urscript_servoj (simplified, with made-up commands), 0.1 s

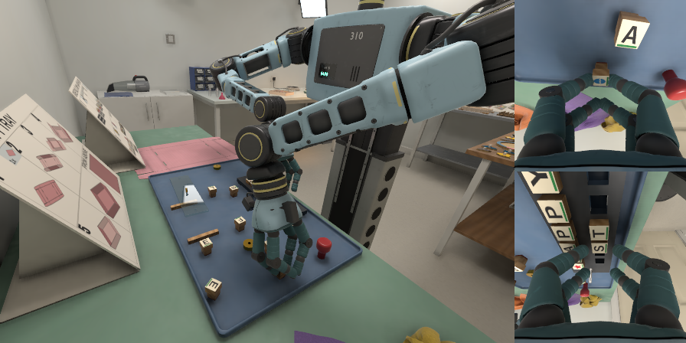R joints 67 31 -101 120 -120 56 93, 305 41 52, -1 42 -91, -100 -2 0, 29, tips 18 -22 131, 19 24 131, -19 22 131, -19 -23 131. L joints 88 36 -118 93 -104 84 -111, 458 256 44, -5 42 -91, -99 -12 0, 13, tips 18 15 130, 19 -14 131, -19 -5 127, -19 5 127. Torso joints 728. Base. Camera 671 471 374, -49 -75 -44, -85 52 6
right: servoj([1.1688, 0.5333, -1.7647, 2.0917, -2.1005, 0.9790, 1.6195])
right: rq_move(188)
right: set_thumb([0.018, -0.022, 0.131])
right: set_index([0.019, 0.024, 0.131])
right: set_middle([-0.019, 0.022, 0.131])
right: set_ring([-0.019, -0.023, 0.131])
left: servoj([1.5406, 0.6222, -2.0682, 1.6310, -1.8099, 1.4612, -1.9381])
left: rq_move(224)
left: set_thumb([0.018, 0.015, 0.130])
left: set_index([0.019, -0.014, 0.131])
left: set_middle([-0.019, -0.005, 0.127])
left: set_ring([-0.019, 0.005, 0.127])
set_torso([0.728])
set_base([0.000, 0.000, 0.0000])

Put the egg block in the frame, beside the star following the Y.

right: servoj([1.2376, 0.5459, -1.7222, 2.1546, -2.0231, 1.0294, 1.6397])
right: rq_move(179)
right: set_thumb([0.018, -0.026, 0.132])
left: servoj([1.5427, 0.6239, -2.0678, 1.6342, -1.8095, 1.4627, -1.9373])
left: rq_move(255)
left: set_thumb([0.018, -0.004, 0.122])
left: set_index([0.019, 0.017, 0.113])
left: set_middle([-0.019, 0.015, 0.115])
left: set_ring([-0.019, -0.015, 0.115])
set_base([0.000, 0.000, -0.0001])
